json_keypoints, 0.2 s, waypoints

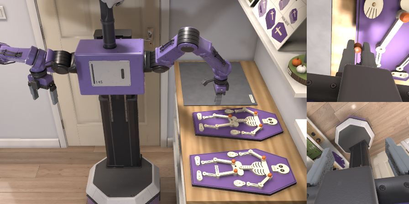R 343 -267 286, 0 0 -100, -38 -93 0, 94. L 93 559 79, -1 0 -100, 100 0 -1, 14. Base. Camera 1558 216 1146, -81 0 -59, 0 100 -1
{"right": {"points": [343.1, -267.3, 406.1, 364.9, -214.7, 286.1, 321.7, -320.2, 286.1]}, "left": {"points": [94.5, 559.3, 198.9, 110.0, 558.9, 78.7, 75.6, 559.0, 79.2]}, "base": [0.0, 0.0, 0.000]}

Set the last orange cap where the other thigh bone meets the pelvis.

{"right": {"points": [342.9, -267.4, 406.3, 364.7, -214.7, 286.3, 321.5, -320.2, 286.3]}, "left": {"points": [171.3, 593.2, 198.0, 181.0, 593.3, 78.0, 161.0, 593.4, 78.0]}}
